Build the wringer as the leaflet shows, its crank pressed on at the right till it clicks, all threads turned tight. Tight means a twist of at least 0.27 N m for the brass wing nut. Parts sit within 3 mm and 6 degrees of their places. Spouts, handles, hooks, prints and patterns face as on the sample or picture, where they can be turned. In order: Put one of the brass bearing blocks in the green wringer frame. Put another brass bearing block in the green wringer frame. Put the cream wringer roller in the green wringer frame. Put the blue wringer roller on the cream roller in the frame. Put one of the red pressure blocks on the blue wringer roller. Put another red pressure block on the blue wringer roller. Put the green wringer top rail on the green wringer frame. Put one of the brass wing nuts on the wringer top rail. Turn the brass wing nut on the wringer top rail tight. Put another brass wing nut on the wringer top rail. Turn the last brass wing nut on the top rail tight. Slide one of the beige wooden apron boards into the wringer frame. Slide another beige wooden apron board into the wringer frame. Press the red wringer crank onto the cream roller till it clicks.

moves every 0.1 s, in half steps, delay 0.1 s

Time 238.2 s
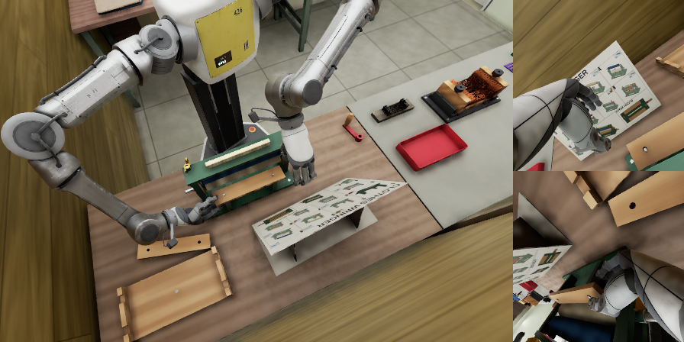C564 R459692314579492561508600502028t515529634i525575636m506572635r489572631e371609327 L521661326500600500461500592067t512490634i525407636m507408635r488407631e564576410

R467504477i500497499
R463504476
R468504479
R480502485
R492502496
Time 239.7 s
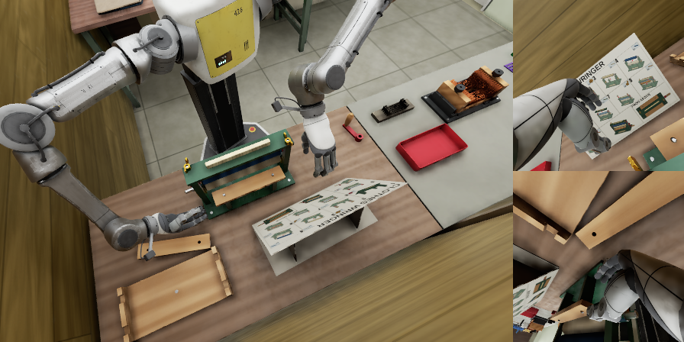C564 R446695303590505544488598512059t512513634i525589635m506589635r489590631e367606330 L538661333502600492462508592067t512490634i525407636m507408635r488407631e576575421

R473506488512526530500 L598502543508500499500
R475506487512526530500 L593500539513500502500
R472506486511524528500 L586500537511500503500
R474504485511524528500 L566500529509500501500
R475504487511524528500 L545500521507498502500
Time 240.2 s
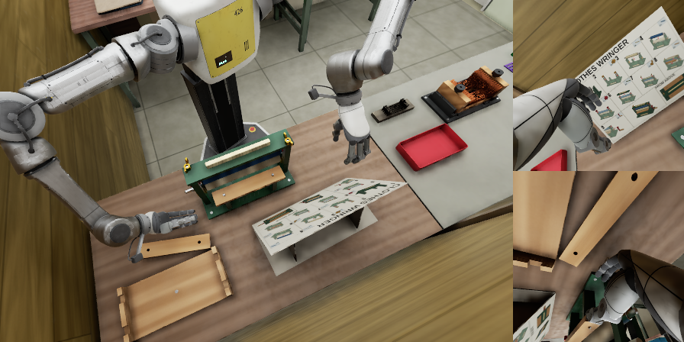C564 R439697299594525525468591528066t512510634i525592635m506592635r489593631e365600333 L562661343501600498462502592067t512490634i525407636m507408635r488407631e589576437

R474504485511524528500 L521502512
R472506486514524529500 L506502506500500500500
R474506485514524529500
R477506487511524528500
R479506486511524528500e503502497
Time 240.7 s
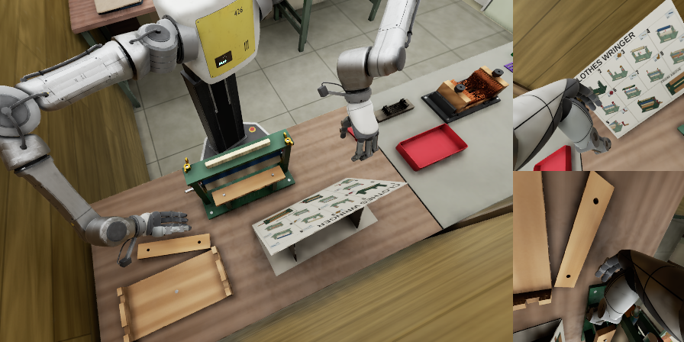C564 R432699294588546509455577546066t512510634i525592635m506592635r489593631e364598334 L566661345500600500462500592067t512490634i525407636m507408635r488407631e591577441

R479504486512526530500e504506494
R479504486512526530500
R479504486511524528500
R481504487513524527500
R481504487514524529500
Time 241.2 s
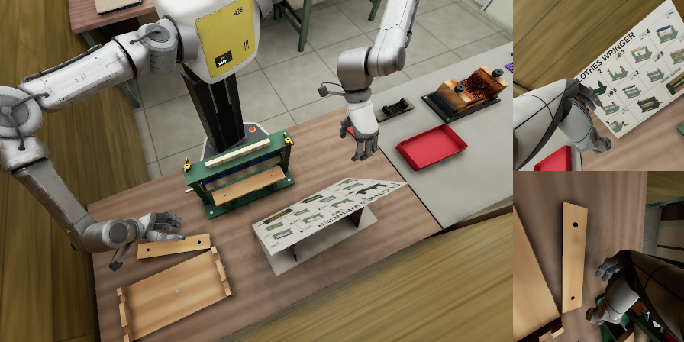C564 R426701289574567497450559563066t512510634i525592635m506592635r489593631e365598333 L566661345501600500462500592067t512490634i525407636m507408635r488407631e591577441

R484504489512524530500
R484504489512524530500
R484504489511526528500
R486504488511526528500
R488504489512524530500
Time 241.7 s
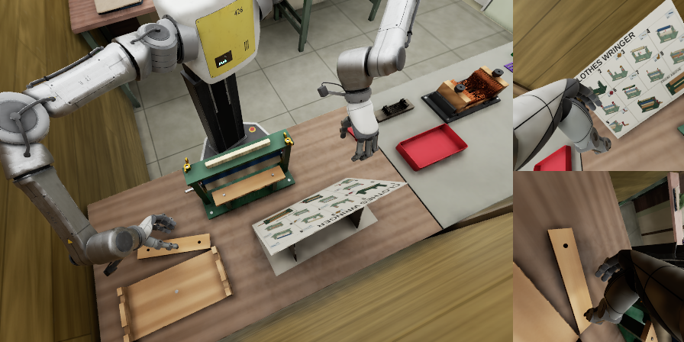C564 R420703285554584491454539580066t512510634i525592635m506592635r489593631e371599329 L566661345501600500462500592067t512490634i525407636m507408635r488407631e591577441

R491504490512524530500
R493504492511524528500
R492504494511524528500
R494502494512524530500
R496502493512526530500e537524477
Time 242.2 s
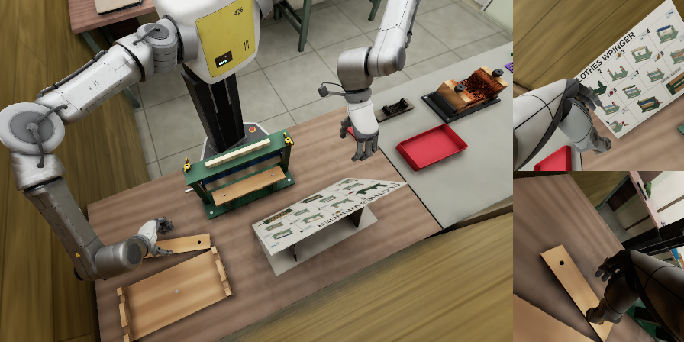C564 R416704282529595492465518592066t512510634i525592635m506592635r489593631e379601323 L566661345501600500462500592067t512490634i525407636m507408635r488407631e591577441

R498502494511526528500e533530479
R499502498511524528500
R499502498510520524500
R500502500509516520500
R501500502504512513500
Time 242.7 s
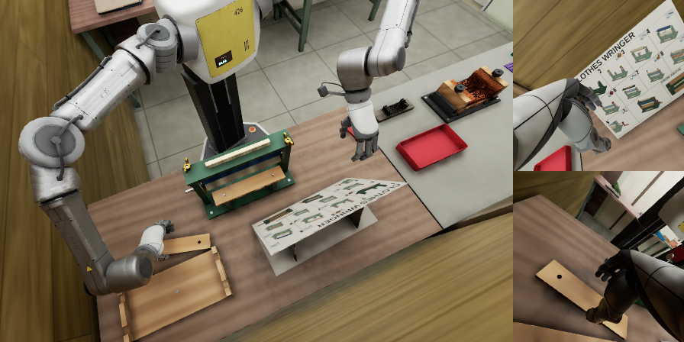C564 R415705281505600498483502598066t512510634i525592635m506592635r489593631e387606318 L566661345501600500462500592067t512490634i525407636m507408635r488407631e591577441

R501500502
hold
R499500503500500500500
hold
hold
hold
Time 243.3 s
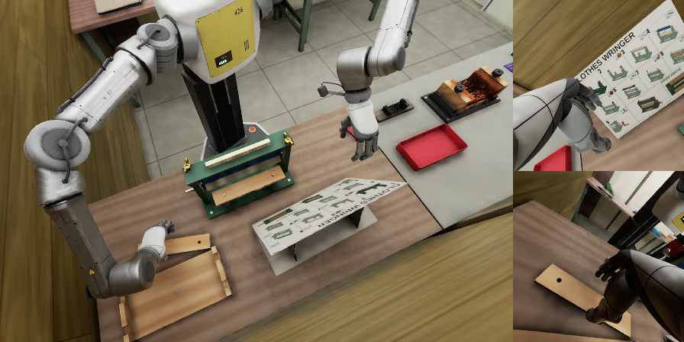C564 R415704281500600500487500599066t512510634i525592635m506592635r489593631e390607317 L566661345501600500462500592067t512490634i525407636m507408635r488407631e591577441

R501512504
R501526504
R501540502
R501544502
R501540502
R501532502
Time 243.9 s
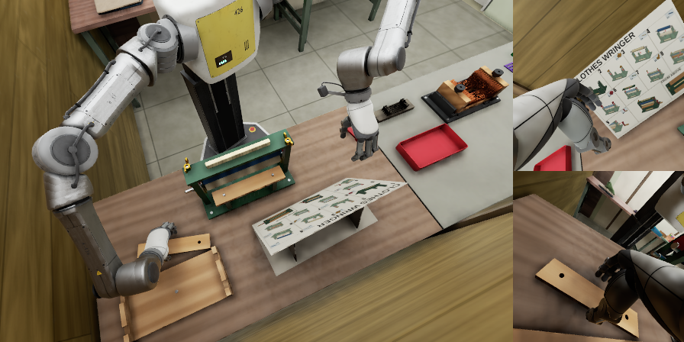C564 R415712281500600500487500599066t512510634i525592635m506592635r489593631e392612316 L566661345501600500462500592067t512490634i525407636m507408635r488407631e591577441

R501518502
R499506504
hold
Rt500503500i500497500m500498500r500498500
Rt501506500i500494500m500495500r500495500
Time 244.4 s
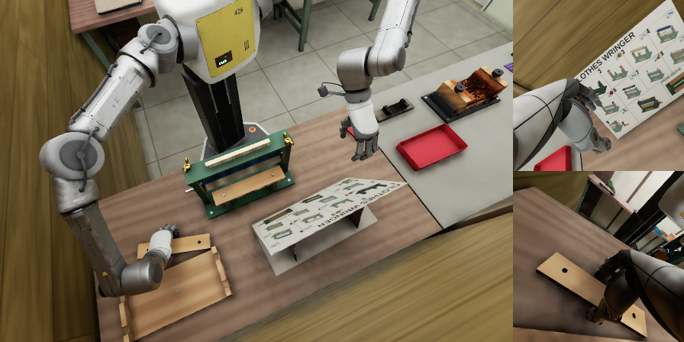C564 R415716281500600500487500599066t512510634i525592635m506592635r489593631e393614315 L566661345501600500462500592067t512490634i525407636m507408635r488407631e591577441

Rt501506500r500495500
Rt501505500i500495500m500495500r500495500
Rt501504500i500495500m500495500r500495500
Rt501503500i500495500m500495500r500495500
Rt501503500i500495500m500495500r500495500
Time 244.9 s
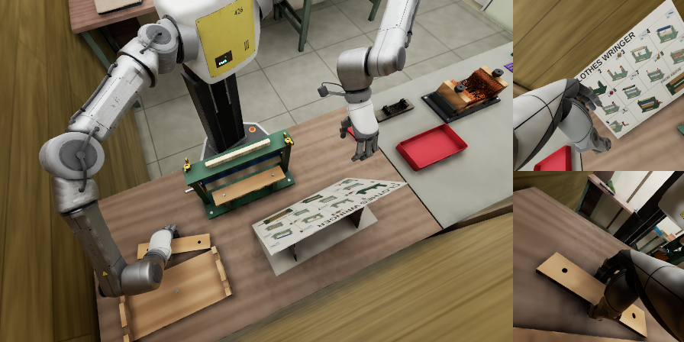C564 R415716281500600500487500599052t513517634i525584635m506585635r489586631e393614315 L566661345501600500462500592067t512490634i525407636m507408635r488407631e591577441

Rt500499500i499500500m500495500r500495500
Rt500508499i499497500m500499500r500495500
Rt502525495i499488498m500496499r500497500
Rt504540488i499480495m500492497r500495499
Rt504542486i498477494m500489496r500494499
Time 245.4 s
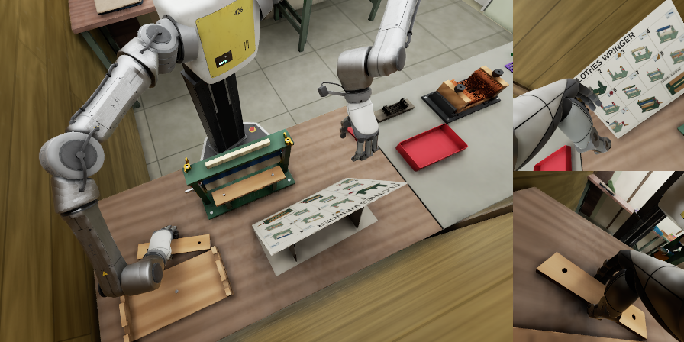C564 R415716281500600500486500599047t513518634i525581635m506582635r489581632e393614315 L566661345501600500462500592067t512490634i525407636m507408635r488407631e591577441

Rt504542486i498475493m500487496
Rt504542486
R501498502t504542486m500487497r500493498
R501490502t504542486i498476494
R501478502t504542486
R499466504t504542486r500494499
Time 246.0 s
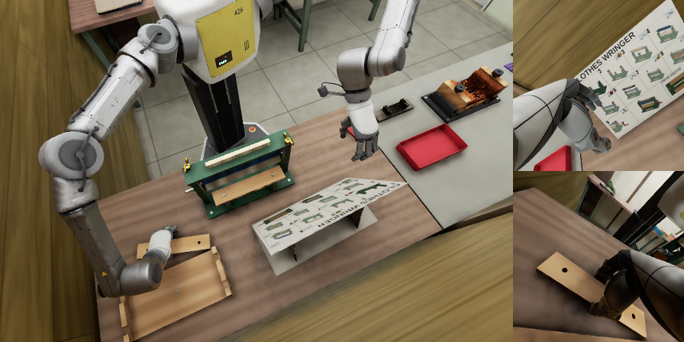C564 R415715280500600500487500599045t514520634i525581635m507581635r489581631e393614315 L566661345501600500462500592067t512490634i525407636m507408635r488407631e591577441

R499458504t504542486
R501462502t504542486
R501470502t504542486
R501484502t504542486
Rt504542486
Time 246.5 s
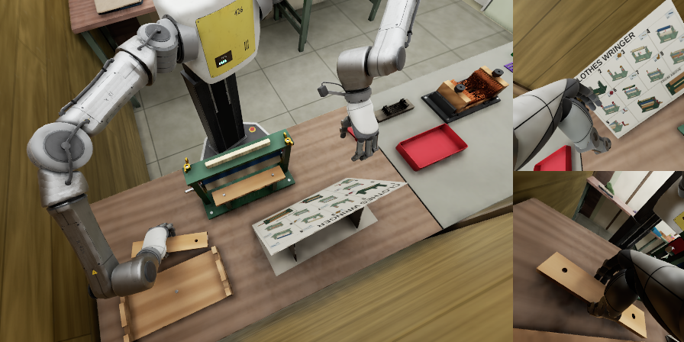C564 R415706281500600500486500599045t514520634i525581635m507581635r489581631e390609317 L566661345501600500462500592067t512490634i525407636m507408635r488407631e591577441

Rt504542486
Rt504542486
R502496506t504542486 L499502504501498502500t500498500i500501500m499502500r500502500
R508486510t504542486 L492504509503494508500t501494501i500504500m499505500r500505500
R514470516500498500500t504542486 L484508514502488514500t501491501i500508500m500508500r500508500
R525446525t504542486 L475510521505482522500t502490500i500510500m500510500r500510500
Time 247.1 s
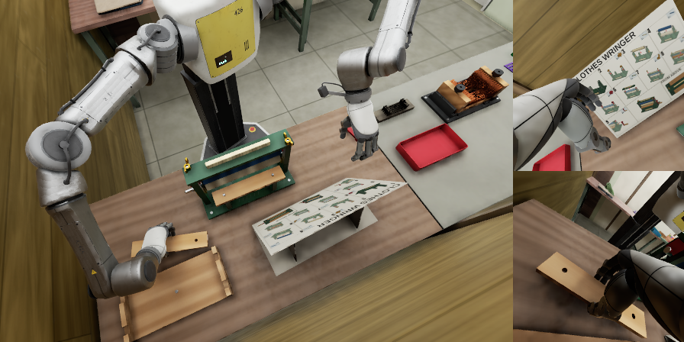C564 R416705281500600500487500599045t514520634i525581635m507581635r489581631e390608317 L565661345498600501460498592062t512488634i525409636m506410635r488410631e592578441

R532426534500498500500t504542486 L473512526507478527500t502490500i500510500m500511500r500511500
R541412541t504542486 L469514527507476529500t502490500i500510500m500510500r500510500
R542408545500498500500t504542486e489448516 L467516528507476529500t500497500i500506500m500505500r500505500
R544406544502498499500t504542486 L467516528507476529500t500497500i500505500m500503500r500503500e508516504
R544408544502498499500t504542486 L469516527508476531500t500497499i499503499e509514508
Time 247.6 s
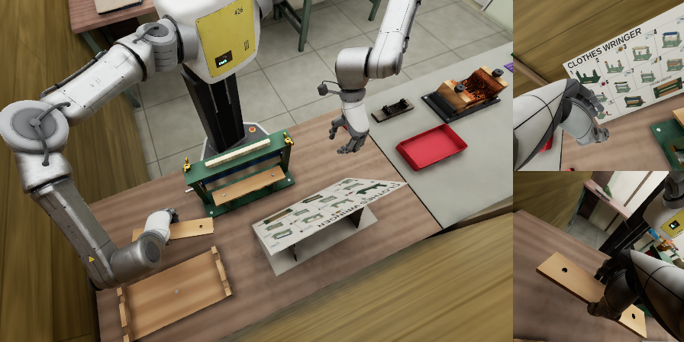C564 R424687289500600499485501599045t514520634i525581635m507581635r489581631e385596321 L557664351476597504445483582033t515474634i525424636m506425635r488425631e594581443

R544406544502496499500t504542486 L469516527508476531500t501490498i499506499m500504499
R543408547t504542486 L469516527507476529500t500500499i500501500m500501500
R542408549503498501500t504542486 L468516530506476530500t500502501
R540408550503496501500t504542486 L468518530506476530500i500498500
R540408552t504542486 L468518530508476531500
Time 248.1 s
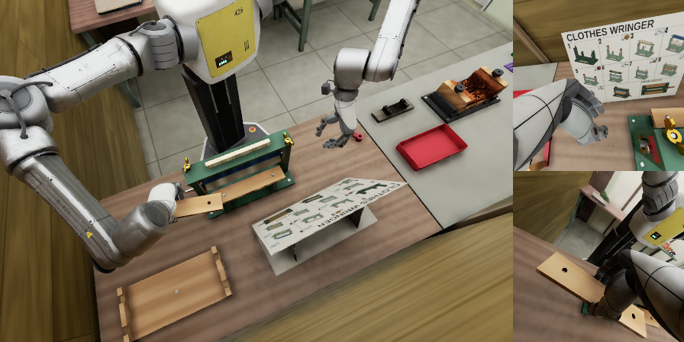C564 R434665299501600499482501598045t514520634i525581635m507581635r489581631e381588326 L549667356453588503437464569025t515470633i525429635m506428635r488426631e596585445

R541410554502496499500t504542486 L467518528508476531500i500499500
R540412556502496499500t504542486 L467518528507476529500
R538414559502496499500t504542486e514472504 L466518530507476529500
R538418565500496500500t504542486e515468506 L466518530507476529500
R538422572500494500500t504542486 L466518530508476531500
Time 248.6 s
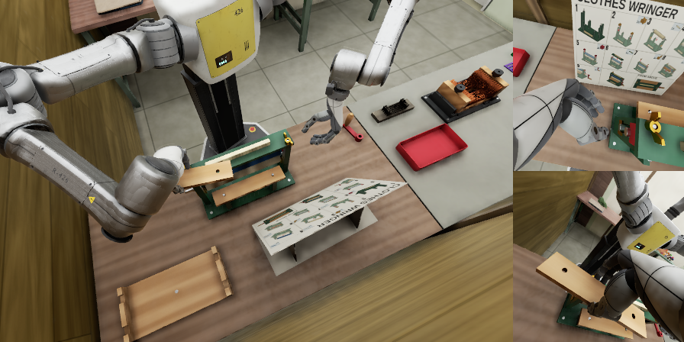C564 R445640313500600500478500598045t514520634i525581635m507581635r489581631e381581328 L538671363430571495436441550029t515472634i525427635m506427635r488426631e600591449

R537434580502492499500t504542486 L468518530507476529500
R536452589502492499500t504542486 L466518530507476529500
R532488597502490499500t504542486 L464518531507476529500
R528522598502490499500t504542486 L464518531506476532500e510528518
R523556589502492499500t504542486 L466520530506476532500
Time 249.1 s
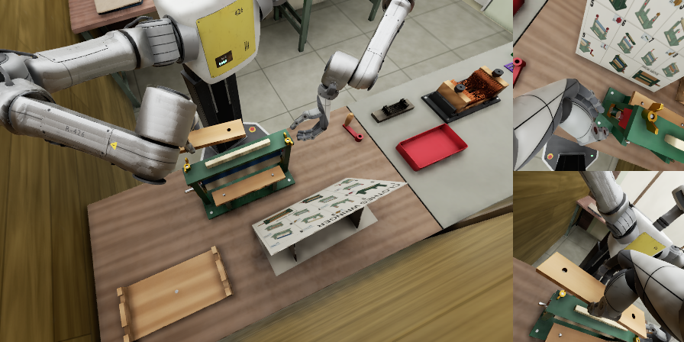C564 R454626334500600499472501596045t514520634i525581635m507581635r489581631e384576329 L529674370416551482445423532029t515472634i525427635m506427635r488426631e603599454

R519578578502494499500t504542486 L466520530507476529500
R516592566502494499500t504542486e530508482 L464520531507478529500
R515596558501494497500t504542486e535510480 L463518529507476529500
R515600552501494497500t504542486e542516475 L461518530508476531500
R516602549t504542486e549524471 L462518531507476529500
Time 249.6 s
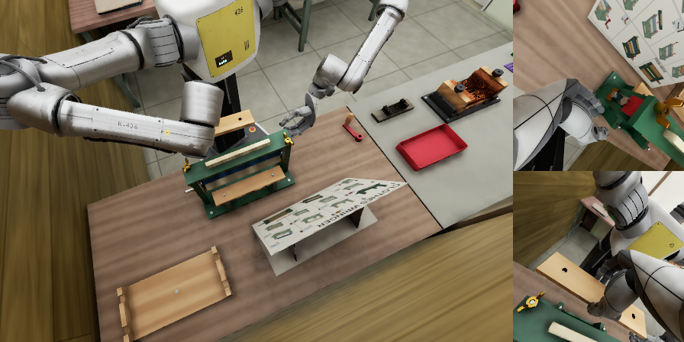C564 R459644352500600499465501594045t514520634i525581635m507581635r489581631e390577325 L519678376411530466463409517029t515472634i525427635m506427635r488426631e605606458

R518604547502496499500t504542486e559528468 L462520531507476529500
R517604545501496497500t504542486e566532470 L461520530507476529500
R518600541501496497500t504542486 L461520530507476529500
R514590537501496497500t504542485 L461516530507478527500e496504480
R511570528t504542485 L464514526506482523500e504542505
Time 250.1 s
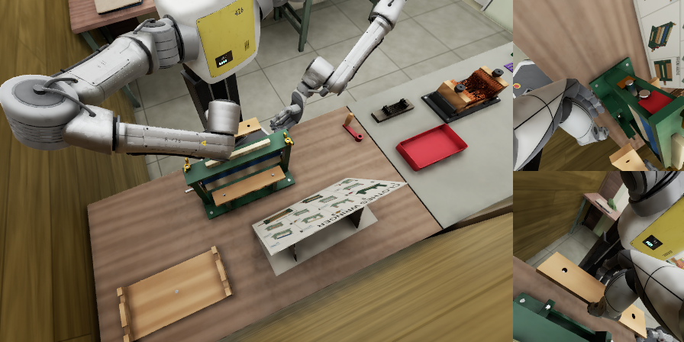C564 R464669364500600500462500593045t514520634i525581635m507581635r489581631e405584318 L510682382415509448486401504029t515472634i525427635m506427635r488426631e605610456

R509548520t504542486 L469510521506486519500
R504526513t504542486 L482508514504490511500
R501512508t504542485 L490504509
R499506503t504542485
Rt504542485 L494502502500500500500
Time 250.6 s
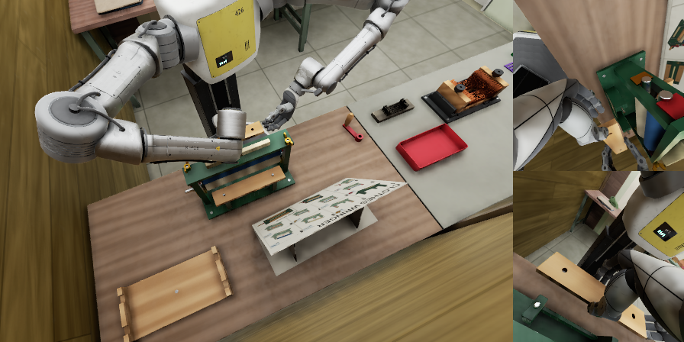C564 R466680368501600500461500592045t514520634i525581635m507581635r489581631e413590315 L505683386421500439500400500029t515472634i525427635m506427635r488426631e607623461

Rt504542486
Rt504542486
Rt504542486
Rt504542486
Rt504542486m499487496
Rt504542486
Rt504542486
Rt504542485
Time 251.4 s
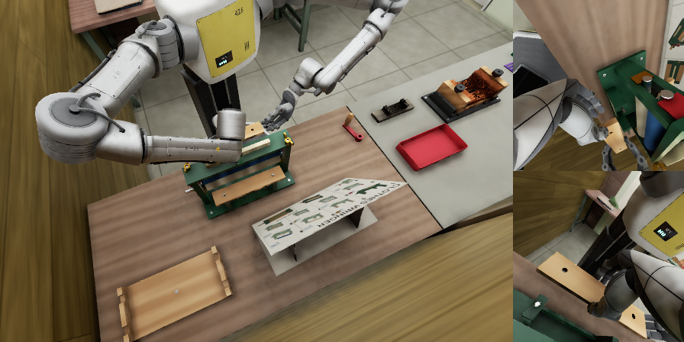C564 R466681368501600500461500592045t514520634i525581635m506581635r489581631e413590315 L505683386421500439500400500029t515472634i525427635m506427635r488426631e607623461

Rt504542485
R499502503t504542485 L495502504
Rt504542486
Rt504542486
Rt504542486
Rt504542485
Rt504542485 L493500498
Rt504542486 L487500492
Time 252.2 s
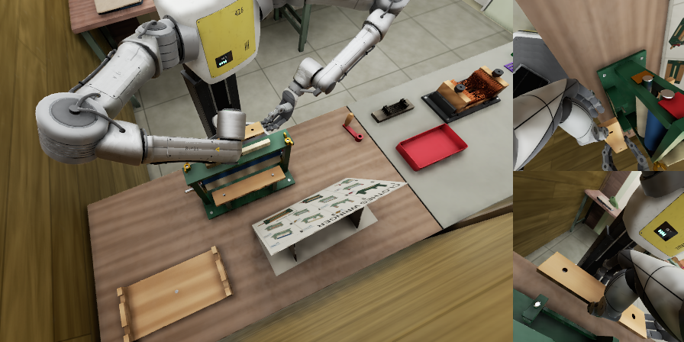C564 R466681368501600500461500592045t514520634i525581635m506581635r489581631e413590315 L505683386421500439500400500029t515472634i525427635m506427635r488426631e607624461

Rt503542486 L478500484
Rt503542486 L472502480500502500500
Rt503542486 L470500478
Rt503542486 L473502482
Rt503542486 L479500486e490512476
